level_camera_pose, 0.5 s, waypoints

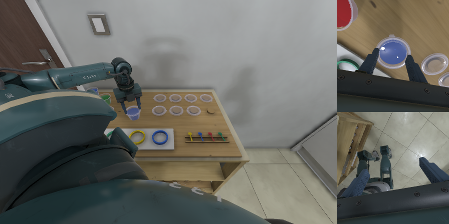R 366 125 -92, 0 100 0, 71 0 -71, 110. L -178 393 446, -1 100 1, 88 0 47, 58. Base. Head 45 43. Camera 462, 0 68 73, 100 0 0
R591531227500600500571500429110 L455598361499600501588500547058 B500500500 E500500

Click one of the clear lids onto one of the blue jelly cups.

R591531228500600500571500429110 L455594362499600499588501548058 E497500
